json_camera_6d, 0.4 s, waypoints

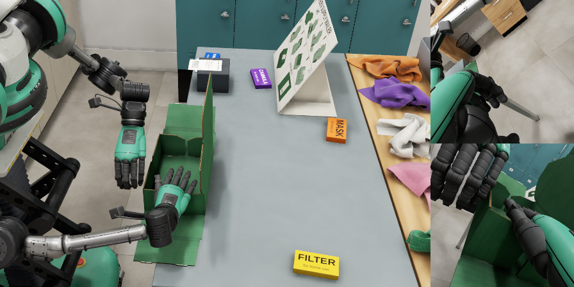R -124 165 1297, -7 41 91, 22 -88 42, 27, tips 52 106 73, 27 141 100, 5 154 102, -18 145 97, -40 121 86. L -231 86 1330, -3 81 59, 5 -59 81, 47, tips 15 -16 124, 21 -78 125, 4 -78 126, -13 -78 122, -28 -81 109. Base. Camera 1719, 2 -80 -60
{"right": {"position": [-0.124, 0.165, 1.297], "rotation": [-0.972, -0.234, 0.028, 0.224, -0.880, 0.420], "gripper": 0.027, "thumb": [0.052, 0.106, 0.073], "index": [0.027, 0.141, 0.100], "middle": [0.005, 0.154, 0.102], "ring": [-0.018, 0.145, 0.097], "little": [-0.040, 0.121, 0.086]}, "left": {"position": [-0.231, 0.086, 1.330], "rotation": [-0.998, -0.055, 0.025, 0.053, -0.590, 0.805], "gripper": 0.047, "thumb": [0.015, -0.016, 0.124], "index": [0.021, -0.078, 0.125], "middle": [0.004, -0.078, 0.126], "ring": [-0.013, -0.078, 0.122], "little": [-0.028, -0.081, 0.109]}, "base": [0.000, 0.000, 0.000]}

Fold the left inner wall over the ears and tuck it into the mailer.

{"right": {"position": [-0.127, 0.174, 1.304], "rotation": [-0.969, -0.247, 0.016, 0.230, -0.874, 0.427], "gripper": 0.031, "thumb": [0.057, 0.102, 0.076], "index": [0.026, 0.144, 0.096], "middle": [0.004, 0.154, 0.102], "ring": [-0.018, 0.145, 0.098], "little": [-0.039, 0.121, 0.087]}, "left": {"position": [-0.233, 0.085, 1.328], "rotation": [-0.998, -0.060, 0.021, 0.053, -0.588, 0.807], "gripper": 0.052, "thumb": [0.015, -0.011, 0.124], "index": [0.021, -0.082, 0.125], "middle": [0.004, -0.083, 0.126], "ring": [-0.013, -0.082, 0.122], "little": [-0.027, -0.085, 0.109]}, "base": [0.001, 0.000, 0.001]}
